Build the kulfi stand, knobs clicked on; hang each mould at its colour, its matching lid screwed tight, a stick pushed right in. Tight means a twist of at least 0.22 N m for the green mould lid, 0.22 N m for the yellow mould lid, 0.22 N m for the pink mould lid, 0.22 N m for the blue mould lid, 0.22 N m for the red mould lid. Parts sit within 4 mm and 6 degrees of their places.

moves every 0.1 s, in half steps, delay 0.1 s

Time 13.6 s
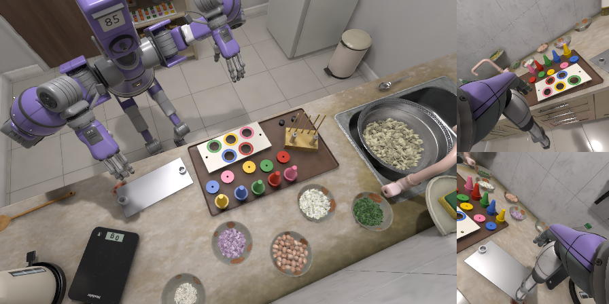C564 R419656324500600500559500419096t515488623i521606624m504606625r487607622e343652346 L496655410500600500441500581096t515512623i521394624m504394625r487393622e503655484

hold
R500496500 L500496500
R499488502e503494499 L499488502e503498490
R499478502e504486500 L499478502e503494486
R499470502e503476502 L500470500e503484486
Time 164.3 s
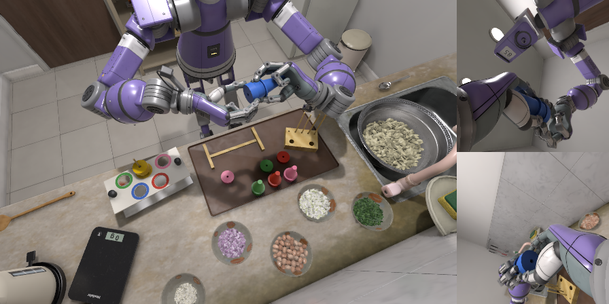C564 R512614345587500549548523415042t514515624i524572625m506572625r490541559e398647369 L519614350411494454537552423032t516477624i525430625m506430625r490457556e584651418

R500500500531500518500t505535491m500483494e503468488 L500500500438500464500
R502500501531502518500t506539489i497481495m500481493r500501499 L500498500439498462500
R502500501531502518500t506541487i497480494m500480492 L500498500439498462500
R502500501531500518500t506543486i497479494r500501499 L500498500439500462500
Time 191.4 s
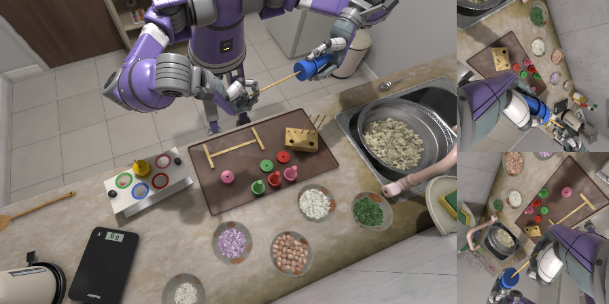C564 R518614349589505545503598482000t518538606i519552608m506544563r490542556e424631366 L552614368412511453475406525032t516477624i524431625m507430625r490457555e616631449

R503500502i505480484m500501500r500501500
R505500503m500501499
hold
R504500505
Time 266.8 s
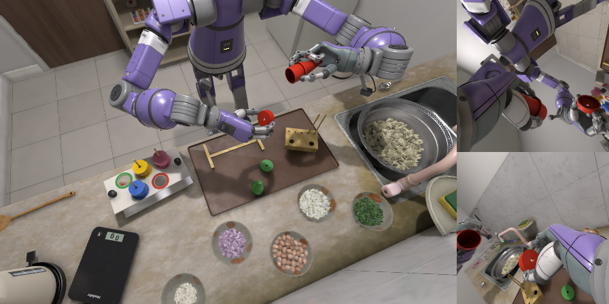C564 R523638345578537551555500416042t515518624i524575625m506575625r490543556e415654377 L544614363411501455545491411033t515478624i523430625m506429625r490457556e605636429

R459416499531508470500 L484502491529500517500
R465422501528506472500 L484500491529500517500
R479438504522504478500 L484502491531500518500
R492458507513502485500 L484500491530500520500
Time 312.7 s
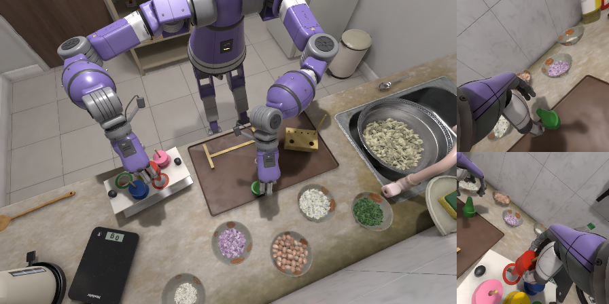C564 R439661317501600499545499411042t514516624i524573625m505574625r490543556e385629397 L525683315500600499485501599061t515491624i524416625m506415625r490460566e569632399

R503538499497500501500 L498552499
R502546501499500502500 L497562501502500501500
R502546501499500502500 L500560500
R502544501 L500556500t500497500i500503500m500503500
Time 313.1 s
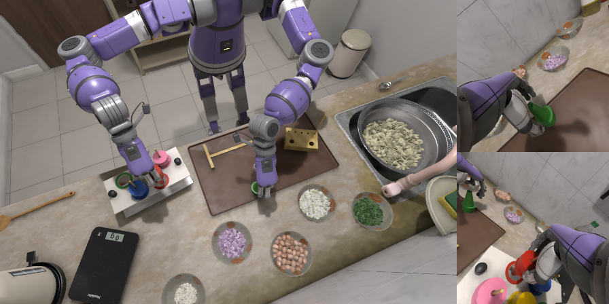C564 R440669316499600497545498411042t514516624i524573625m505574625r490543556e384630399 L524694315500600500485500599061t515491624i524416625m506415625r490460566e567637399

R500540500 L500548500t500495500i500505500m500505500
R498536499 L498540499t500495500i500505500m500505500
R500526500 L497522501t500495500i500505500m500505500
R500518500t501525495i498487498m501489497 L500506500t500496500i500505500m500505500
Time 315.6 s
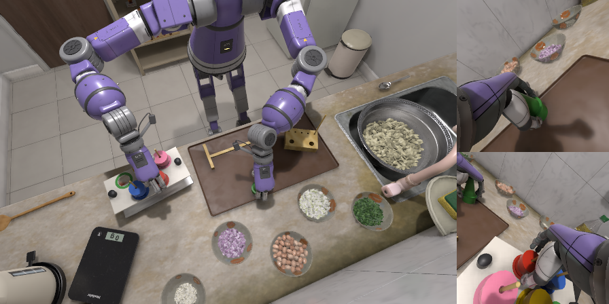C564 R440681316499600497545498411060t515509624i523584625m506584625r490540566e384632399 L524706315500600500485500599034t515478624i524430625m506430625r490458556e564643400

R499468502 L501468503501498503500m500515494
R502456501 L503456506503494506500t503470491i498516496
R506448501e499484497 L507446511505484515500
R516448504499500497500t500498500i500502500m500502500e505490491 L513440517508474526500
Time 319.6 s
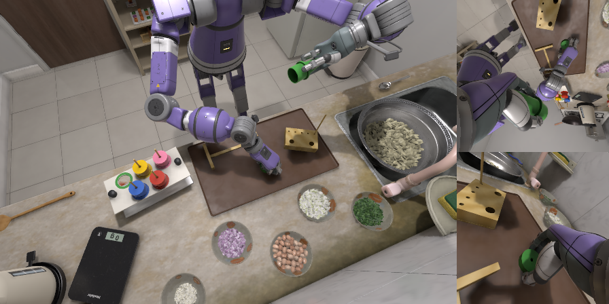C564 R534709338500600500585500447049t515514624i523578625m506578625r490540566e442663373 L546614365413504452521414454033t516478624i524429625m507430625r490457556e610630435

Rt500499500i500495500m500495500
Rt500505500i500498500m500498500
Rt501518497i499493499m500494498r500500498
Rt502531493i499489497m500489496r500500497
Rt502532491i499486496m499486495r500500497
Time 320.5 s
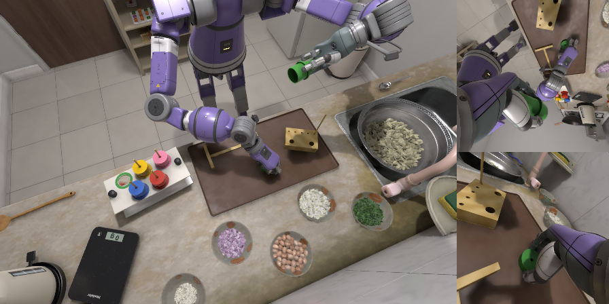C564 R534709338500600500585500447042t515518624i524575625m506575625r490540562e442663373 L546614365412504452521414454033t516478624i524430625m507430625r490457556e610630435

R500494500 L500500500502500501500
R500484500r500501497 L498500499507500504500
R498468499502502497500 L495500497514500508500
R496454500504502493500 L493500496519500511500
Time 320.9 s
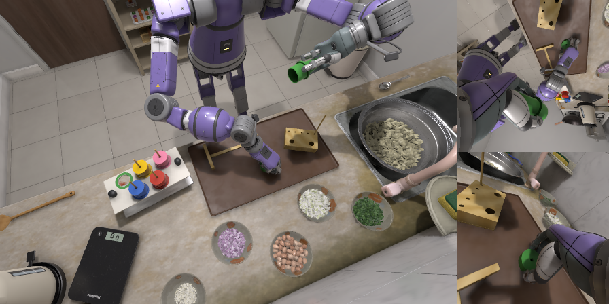C564 R534707338500600500585500447042t515518624i524575625m506575625r490541558e442663373 L546614365412504452522415452033t516478624i524430625m507430625r490457556e610630435

R490436501511504485500r500501499e473480491 L491500495526500515500
R485422503518506476500e460478493 L491500495529500517500
R477414500525508464500 L490500494531500518500
R471408502532510456500t503532491r500501499 L490500494531500518500
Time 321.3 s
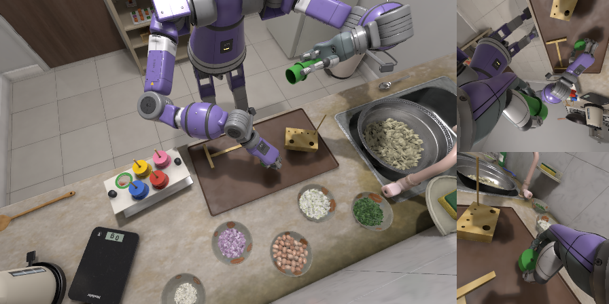C564 R533694339511599507583495444042t515518624i524575625m506575625r490542556e436659371 L544614364412504453531428438033t516478624i524430625m507430625r490457556e608631431

R468408503539510453500 L490502494529500517500
R468404503541510452500 L491502495529500517500
R467404504542510455500 L492502493531500518500
R467404504543510458500 L492500493533500519500
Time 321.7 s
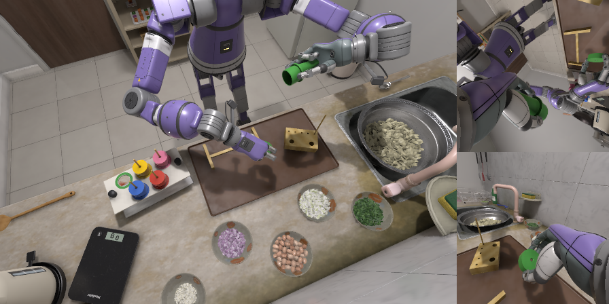C564 R527673340544585530574484435042t515518624i524575625m506575625r490543555e424658374 L542614363412503453539448424033t516478624i524430625m507430625r490457556e606633428

R469406505543508460500 L490500494531500518500
R469406505542510462500 L490500494531500518500
R471406506543510465500 L491500495531500518500t501471491
R473408507543510469500e473490510 L491500495529500517500
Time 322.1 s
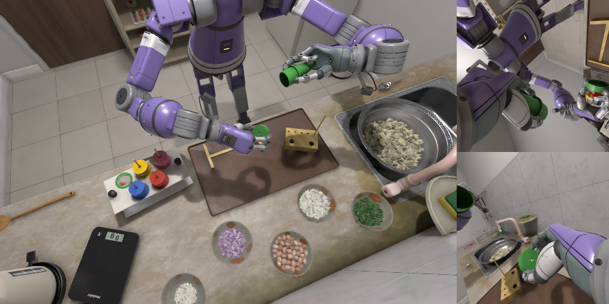C564 R521651342569555548564485425042t515518624i524575625m506575625r490543555e417658378 L540614361411502454544474414033t516478624i524430625m507430625r490457556e603635426

R473408507542512471500 L491502495528500519500
R474408508541512473500 L490502494530500520500
R478416510538512478500 L491500495531500518500
R484420512534510480500 L491500495531500518500e499512502
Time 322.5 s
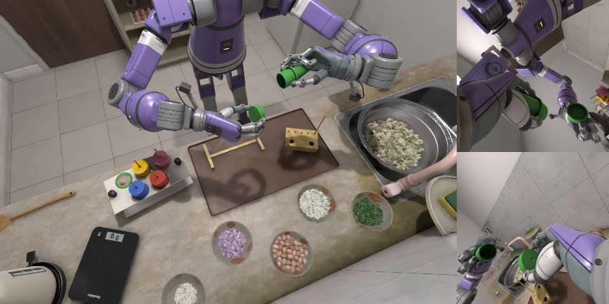C564 R516630344582522553555497416042t515518624i524575625m506575625r490543555e411656380 L538614360411501454546501411033t515478624i524430625m507430625r490457556e602639425

R493440512525508484500 L491500495529500517500
R500458512518506489500 L491502495531500518500
R504476509508502493500 L490500494531500518500
R506492506504500498500 L490502494531500518500
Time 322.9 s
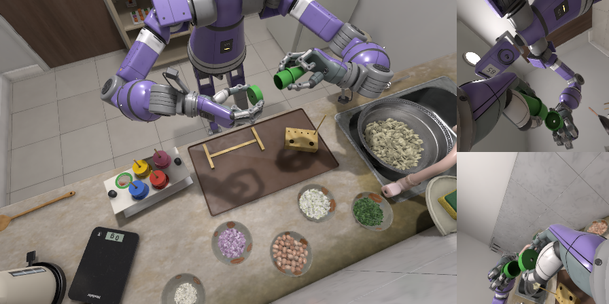C564 R514615346587502550549508414042t515518624i524575625m506575625r490543555e408652381 L536614359411500454544527414033t515478624i524430625m507430625r490457556e601642425

R505498503 L491500495531500518500
L491502495531500518500
Ri497482496m500484495 L491500495529500517500
L491500495528500519500
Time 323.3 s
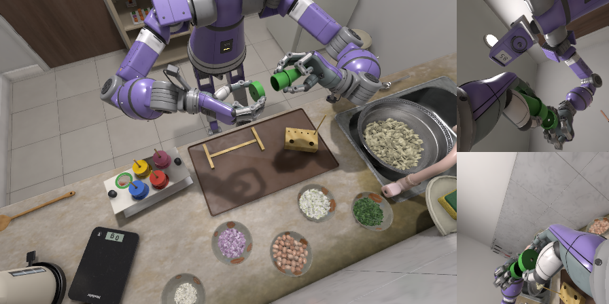C564 R515614347587500550550509414042t515518624i524575625m506575625r490543555e408652380 L534614358411499454538553424033t515478624i524430625m507430625r490457556e600647426

L490500497527500518500
L492500498523498513500
L497500498516498509500
L498502499509500505500
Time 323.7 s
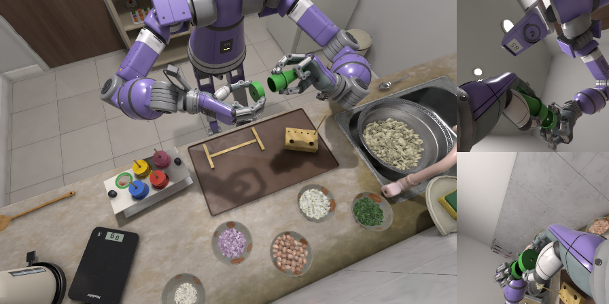C564 R515614347587500550550509414042t515517624i523575625m506574625r490543555e408652380 L532614357411497454531571437033t515478624i524430625m507430625r490457556e600651428

L498500499503500502500
L498500499502500501500
hold
hold
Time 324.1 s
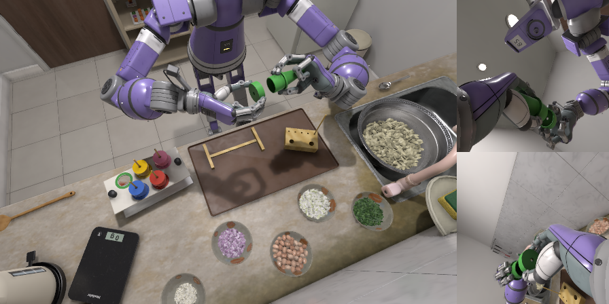C564 R515614347587500550550509414042t515517624i523575625m506574625r490543555e408652380 L532614357412497453529574440033t515478624i524430625m507430625r490457556e600652429

R510498506497502501500 L500500500498500503500
R519498511 L500500500496498507500
R526498515
R529500517499500502500
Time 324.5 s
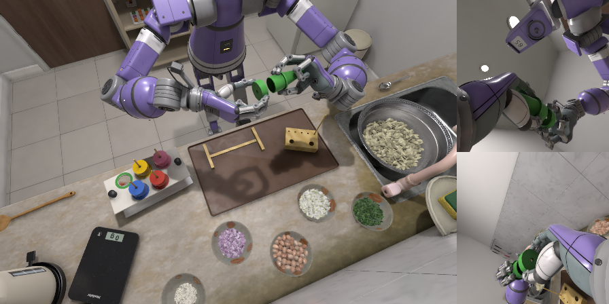C564 R518614348587501549549508413042t515517624i523575625m506574625r490543555e409652380 L532614357412494453528574439033t515478624i524430625m507430625r490457556e600653429

R528500516
R519500511
R514500508
R510500506502500501500 L500500500498500499500
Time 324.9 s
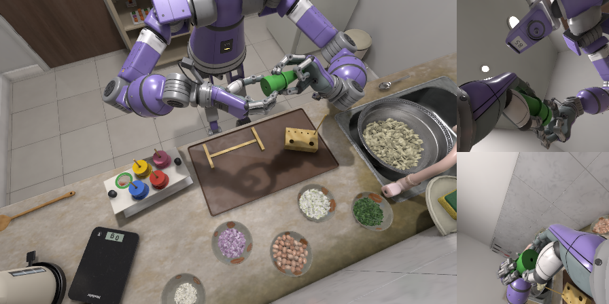C564 R523614351587502549549508413042t515517624i523575625m506574625r490543555e411651378 L532614357412494453528574439033t515478624i524430625m507430625r490457556e600653429

R507500504507500504500 L500500500488500493500
R503500502514500508500 L498500499472500484500
R502500501521500512500 L498500499457500475500
R500500500528500516500e497470489 L498500499444500468500
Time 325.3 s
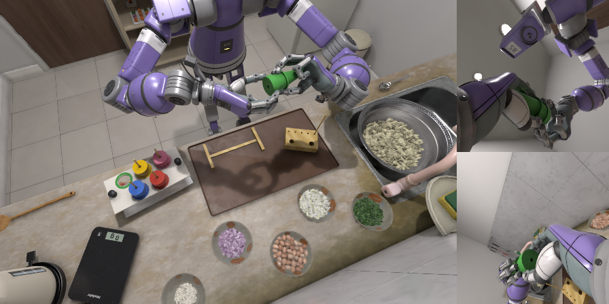C564 R524614352587502549548517414042t515517624i523575625m506574625r490543555e412650377 L532614357412494453533562429033t514478624i524430625m506430625r490457556e599651427

R500500500531500518500 L500500500439500465500
R502500501531500518500 L500498500439500462500
R502498501531500518500 L500498500437500461500
R500498500531500518500 L498498499439500462500
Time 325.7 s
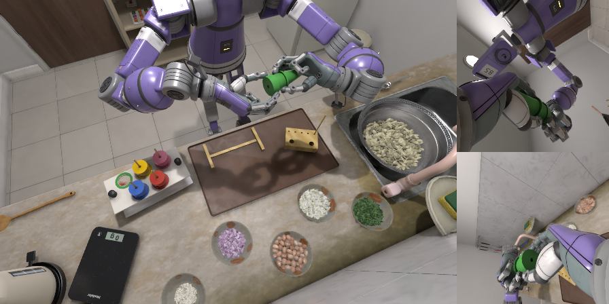C564 R524614352587501549545541421042t515517624i523575625m506574625r490543555e412644374 L532614357411496455544515411033t514478624i524430625m506430625r490457556e598643422

R500500500531500518500 L498498499438500464500
R502500501530500520500 L500500500439500465500
R502500501530500520500 L500500500439500462500
R502500501531500518500 L500498500439500462500e513464510
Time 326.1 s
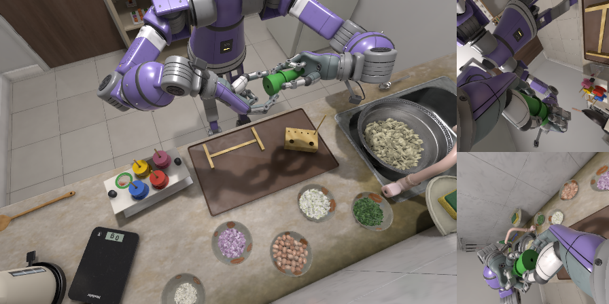C564 R524614352587502550537564433042t515517624i523575625m506574625r490543555e415639371 L532614356410499456541462417033t515478624i524430625m506430625r490457556e599635420

R500500500531500518500 L499498502437500461500
R502498501531500518500 L499500502438500464500
R503500499531500518500 L499500502439500465500
R503498499531500518500 L500498500439500462500
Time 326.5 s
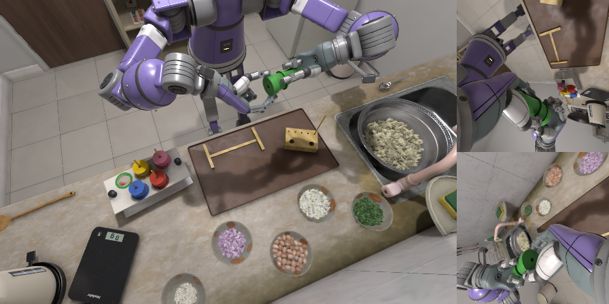C564 R524614352587501550527583451042t514517624i523575625m506575625r490543555e418635369 L532614357411503455524419446033t515478624i524430625m506430625r490457556e602629423

R500498500528500519500 L499500502440500463500
R500500500528500519500 L499500502439500465500
R502500501531500518500 L499500502439500465500
R503500499531500518500 L499500502440500463500
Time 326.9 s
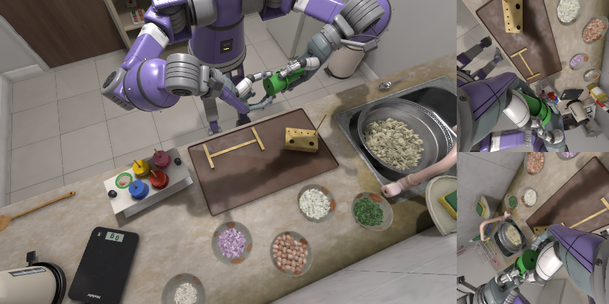C564 R524614352586501551515595471042t514517624i523575625m506575625r490543555e423631366 L532614357412506453500401489033t515478624i524430625m506430625r490457556e606627428

R503500499531500518500 L499500502439500462500t503471491
R500500500531500518500 L499500502439500465500
R500500500530500520500 L499500502438500464500
R502500501528500519500t503525495i499487498m500488497 L500500500441500466500e515508530
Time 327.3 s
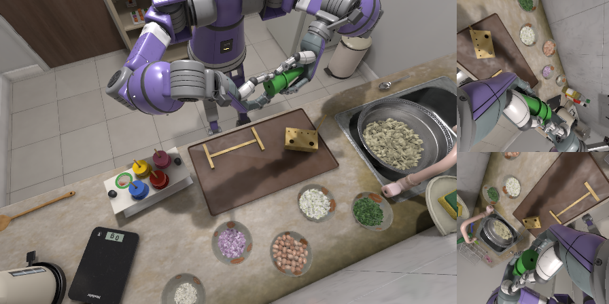C564 R524614352586501551502600495042t514517624i523575625m506575625r490543555e428628364 L532614357414507450473410535033t516478624i524430625m506430625r490457556e609628434

R502500501524500514500t501509499i500496500m500496499 L500500500451500472500
R500500500517500510500t500499500i500501500m500501500 L500500500464500479500
R498500499509500505500t500499500m500501500 L498500499481500489500
R497500498t500499500i499502500m500502500 L498500499498500499500
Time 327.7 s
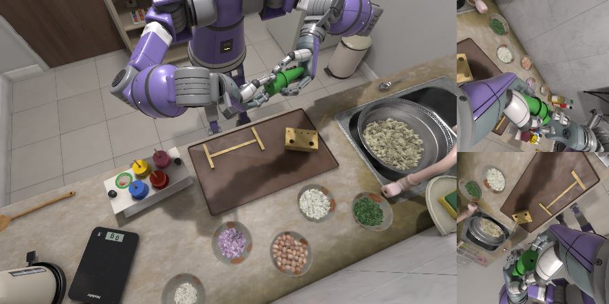C564 R524614352586501551493599510046t514515624i523576625m506576625r490543555e432626363 L532614357415506448458433561033t516478624i524430625m506430625r490457556e612630439

R497500498493500496500t500499500i500502500m500502500 L500500500516500509500
R498500499484500491500t501494500i500506500m500505500r500499502 L501500498533498519500
R500500500474500485500t501493500i500508500m500507500r500499505e475506507 L501500498552498530500
R500500500466500478500t501495500i500506500r500497506 L501500498568500539500
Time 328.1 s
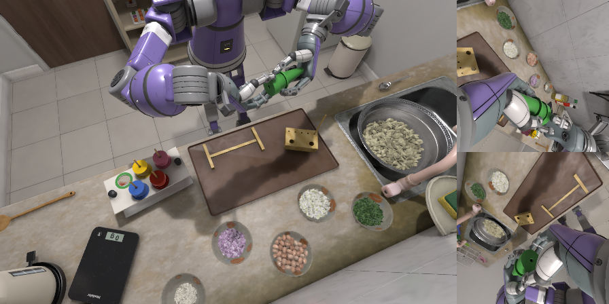C564 R524614352586501551497600503054t514512625i523581625m506580625r490542557e431627363 L532614357414507449464420549033t516478624i524430625m506430625r490457556e611629437

R500502500462500478500t500499500i501502500r500498506 L500498500575500543500
R500500500464502479500r500499505 L500500500573500542500
R500500500464502479500t500501500r500500504 L500500500573500542500
R500500500462500478500 L501500498575500543500
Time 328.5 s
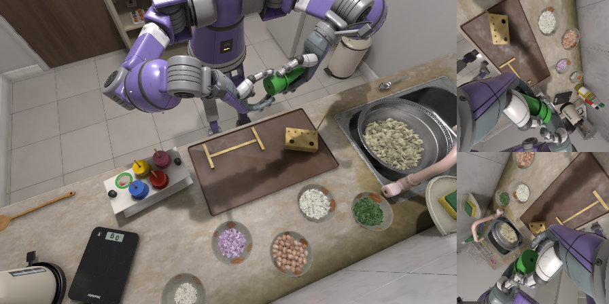C564 R524614352587501550513596475061t515509625i524585625m506584625r490540564e425629365 L532614357412507452494400497033t516478624i524430625m506430625r490457556e608627430

R500500500465500477500 L499500497574500545500
R500500500465500477500 L498502499574502545500
R500500500464500479500 L500502500575502543500
R500500500464500479500 L500500500573500542500
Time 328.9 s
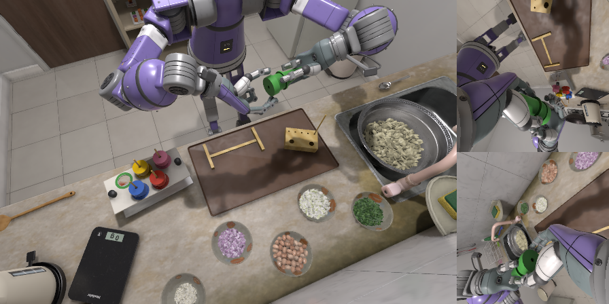C564 R524614352587501550528582450060t515509625i524585625m506584625r490540566e419634368 L532614357410503456525420445033t516478624i524430625m506430625r490457556e603629423

R500500500465500477500 L500500500575500543500e485522489
R500500500465500477500 L500502500573500542500t501471491
R500500500464500479500 L500502500573500542500
R500502500464500479500t500502500i500497500m500497500 L498502499572500544500
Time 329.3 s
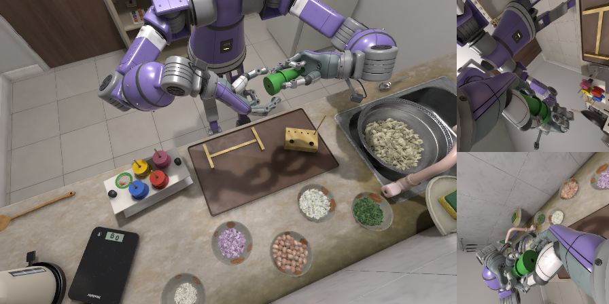C564 R524614352587501550539560430060t515509625i524585625m506584625r490540566e415640371 L532614357410500456542473414033t515478624i524430625m506430625r490457556e599633420

R500500500463500476500t500505500i500495500m500495500e484524516 L500500500574500545500
R500500500463500476500i500495500m500495500 L500502500575500543500
R500500500465500477500t500504500i500495500m500495500 L499502502575500543500
R500500500465500480500t500504500i500495500m500495500 L499500502572500544500
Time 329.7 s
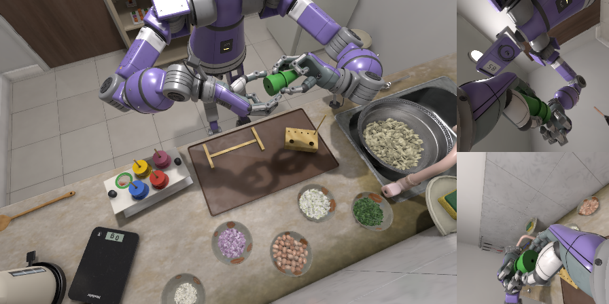C564 R524614352587500550547531417051t515513625i524580625m506580625r490540566e412645375 L532614356411496455541536416033t515478624i524430625m506430625r490457556e598644422

R500500500471500483500t500504500i500495500m500495500 L502500501558500536500
R500502500479500488500t499499500i500495500m500495500 L502500501542500524500
R500500500491500492500i500498500m500500499 L500500500521500512500
Rt500512498i499495499m500495498r500500499
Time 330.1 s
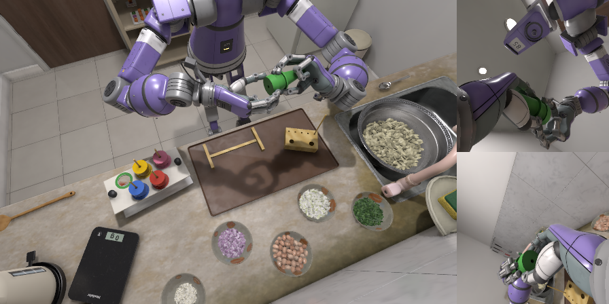C564 R524614352587501549549509413046t516514625i524575626m506575626r490540566e412651377 L532614357412494453528573438033t514478624i524430625m506430625r490457556e599652429

Rt501525495i498490498m500489497r500500497 L500500500
R500500500500500500500t502533491i498485496m500485495 L500502500500500500500
Rt503536489i498482495m500482494r500500497 L500500500498500499500t504466488i497519494m499518493
R502500501507500504500t503540487i498479495m500480493r500500497 L499500502488500493500t505461485i497522493m499521492
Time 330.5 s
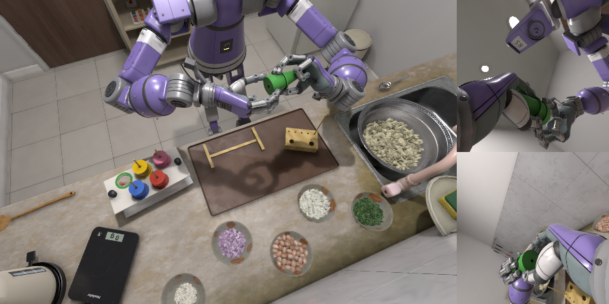C564 R524614352587500549549509413042t515517624i524574625m506575625r490540563e412651377 L532614356412494453528574439033t514478624i524430625m506430625r490457556e599653429

R502500501514500508500t503541486i498479494m499479493 L499500502472500484500t505460484m499521491
R502500501523500513500t504541485r500500497 L500500500457500475500
R503502499528500516500t506542485 L498500499444500468500
R501500498528502519500r500501497 L498498499438500464500
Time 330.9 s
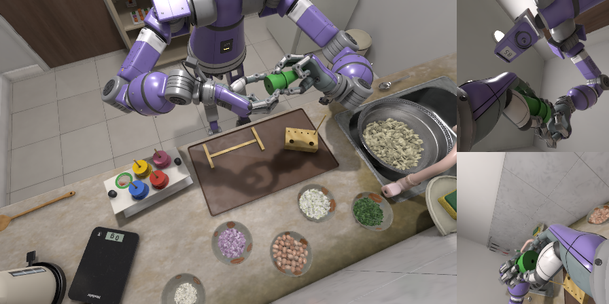C564 R525614352587500550549523416041t513518624i525573625m505574625r490540559e412649376 L532614357411494454536553423032t515478624i524430625m505431625r490457556e599650426

R500500500530502520500 L498498499436500463500
R502502501533502519500 L498498499438498464500
R502502501533500519500t508541485r500501499 L498498499436498463500
R502502501530500520500t507537488i497482495m501481493 L498498499437498461500e509452496
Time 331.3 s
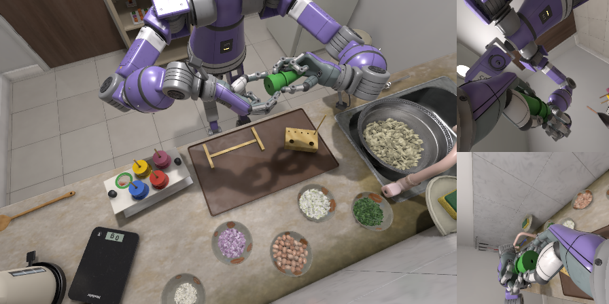C564 R525614352587500550544548424041t513518624i525573625m505574625r490541557e413644374 L532614357410497456544501410032t517478624i524430625m505431625r490457556e598641421

R502502501530502520500t507541485i497480494m500480492r500501499 L498496499439498462500
R502500501530502520500 L499496502438498464500t501460484
R502502501530500520500 L499498502438498464500
R502500501531500518500 L498498499439500462500
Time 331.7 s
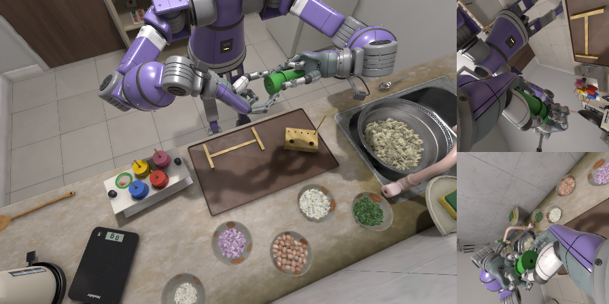C564 R525614352587500550536569438041t516517624i524573625m505573625r490542556e416639371 L532614357410500456537449422032t516478624i524430625m505431625r490457556e600633421

R502500501531502518500 L498498499440500463500
R502502501530502520500 L497498501438500464500
R502500501530500520500t503541485m501481493r500501500 L499498502438498464500
R503500499530500520500 L499498502438498464500
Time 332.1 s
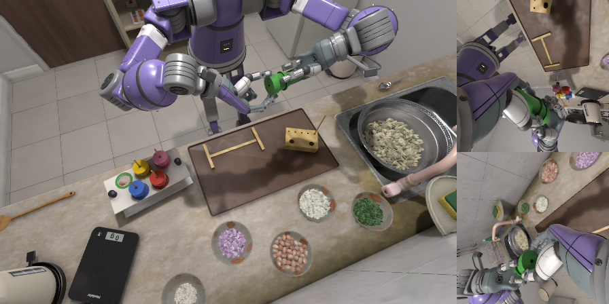C564 R524614352587500549525586456041t517517624i524573625m505573625r490542556e419635368 L532614356411504455518412455032t516477624i524430625m505431625r490457556e603628424

R503500499530500520500 L499498502438500464500
R502502501533500519500 L496498502439500462500
R502502501531500518500 L496500502439500462500
R502502501530500520500 L499500502439500462500
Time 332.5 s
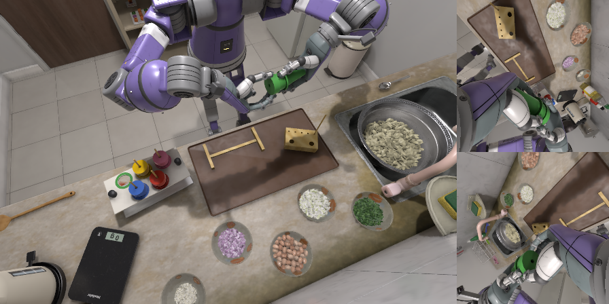C564 R525614352587499550513597478041t514517624i524573625m506574625r490543556e424631366 L532614357412506453493400501032t516477624i524430625m505431625r490457556e607627429

R503500502529500521500 L499500502439498465500t501461484i497523492
R503500502529500521500 L500500500439498465500
R502500501528500519500t506537488i497482495m500481493 L500500500442500464500e514504529
R502500501523500516500t506541485i497479494m500479492 L498500499454498471500
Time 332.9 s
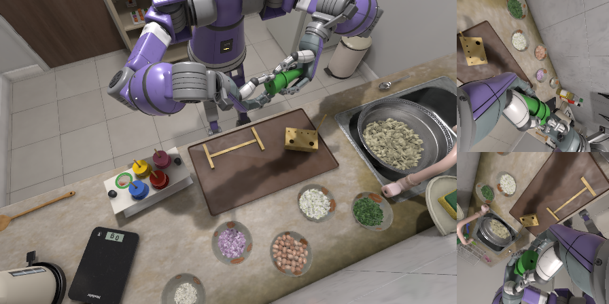C564 R525614353587500550499600501041t514518624i524573625m506574625r490543556e429628364 L532614357414506450468417545031t512477623i524431625m505430625r490457556e610629436

R502500501516502512500t505537488i497481495m500482493 L498502499466498478500
R502500501509502505500t505541485i497479494m499480492 L498502499482500487500
R502500501503500502500 Lt506461484m501522490
hold
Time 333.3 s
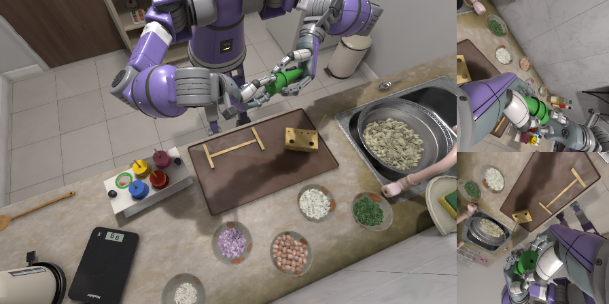C564 R525614353587500550493599512041t515517624i524573625m506574625r490543556e432627363 L532614357415506448458434562031t512477623i524431625m505430625r490457556e612630439

R502500501
Rt504532491i498484496m500485495 L500500500
Rt501511498i499495499m500495499 L500500500500498500500t507461485m498522491
R499500502t500499500i500501500m500501500
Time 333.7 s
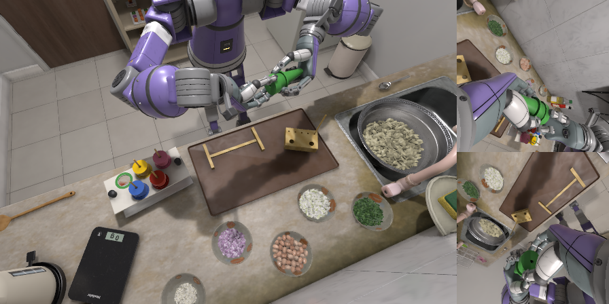C564 R525614353587500550493599512041t516517624i524573625m505574625r490543556e432627363 L532614357415506448458433562032t512477623i525431625m507429625r490457556e612630439

Ri500501500m500501500 L498500499500500500500t508461484
R500500500498500499500t499499500i500501500m500502500 L498500499503500502500
R501500498491500495500t499499500i500502500m500502500 L500500500516500509500
R500500500483500490500t499509500i499497500m501497500r500497510e484500504 L500500500533500519500
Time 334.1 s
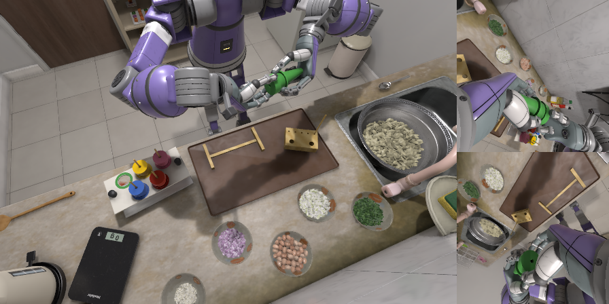C564 R525614353587500550493599511046t516514624i524576625m505576625r490543556e432627363 L532614357415506448458432560032t513477624i525431625m506430625r490457556e612630439

R500500500474500485500t501525495i499488498m501489497r500497508 L501500498552500530500
R500500500467500481500t503540488i498480496m500481495r500499503 L501500498568500539500
R500500500464500479500t503543484i498478494m499479492r500500497 L501500498575500543500
R498500499462500478500t503543484i497477494m499478492 L498498499575500543500t508461484i496523492m500522490
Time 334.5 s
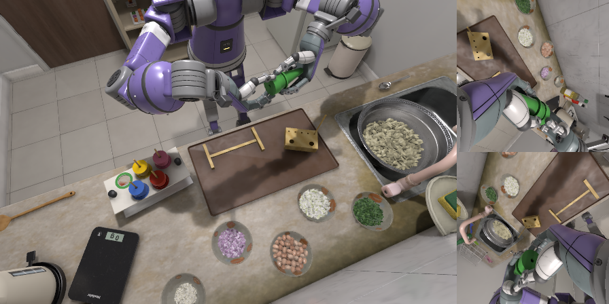C564 R525614353587500550505599490042t517518624i524575625m506575625r490541562e428628364 L532614357413506450478406526032t513477624i525431625m506430625r490457556e610627435

R500500500469500482500r500500497 L498498499561500535500
R500500500478500490500r500501497 L498498499542500524500
R502502501489500496500 L500498500523500513500
hold
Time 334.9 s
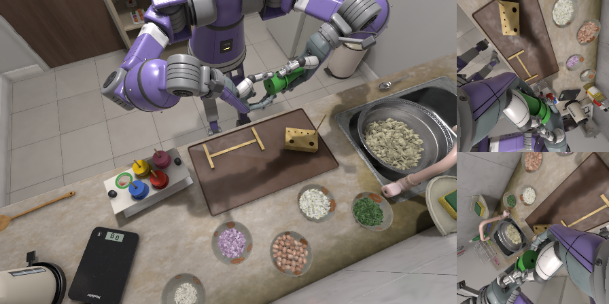C564 R525614352587500550517594470041t517518624i523575625m505575625r490541558e423631366 L532614357412505453501401487032t514477624i525431625m507430625r490457556e606627429

Rt502543484r500501498 L500498500503500499500
hold
L498498499500500500500
L498500499498500499500t507461484
